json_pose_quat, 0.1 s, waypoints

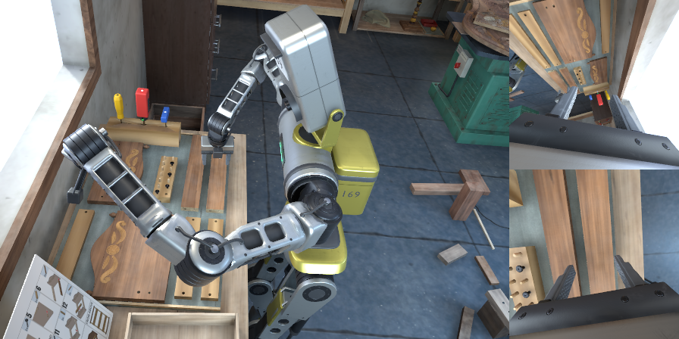R 274 -358 77, 1 -23 -97, -100 -10 1, 72. L 532 132 459, 11 -58 -81, 88 -32 35, 60. Base. Camera 282 883 1166, -9 -74 -67, -99 2 11
{"right": {"position": [0.274, -0.358, 0.077], "rotation": [0.081, 0.736, -0.668, 0.081], "gripper": 0.072}, "left": {"position": [0.532, 0.132, 0.459], "rotation": [0.287, 0.804, 0.508, -0.113], "gripper": 0.060}, "base": [0.000, 0.000, 0.000]}

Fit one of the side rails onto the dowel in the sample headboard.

{"right": {"position": [0.263, -0.370, 0.075], "rotation": [0.085, 0.695, -0.709, 0.086]}, "left": {"position": [0.533, 0.132, 0.458], "rotation": [0.288, 0.802, 0.510, -0.114]}, "base": [0.001, 0.000, 0.000]}
